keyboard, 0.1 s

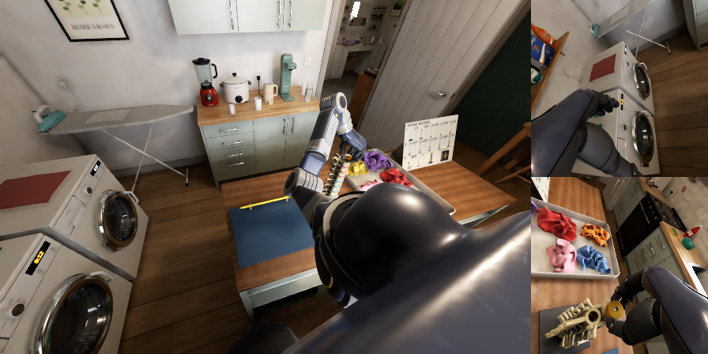R 339 454 571, 0 100 1, 95 0 -32, 20, tips 16 29 124, 24 65 125, 6 63 125, -10 42 56, -22 42 51. L -564 263 48, 0 100 0, 64 0 -76, 96, tips 15 12 123, 21 -106 124, 4 -106 125, -13 -107 122, -28 -104 102. Base. Head -40 45. Camera 1626, 0 70 71, 100 0 0

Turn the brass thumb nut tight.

R> r1 e2 x15 thumb 0 -5 2 index 1 3 2 middle 0 3 2
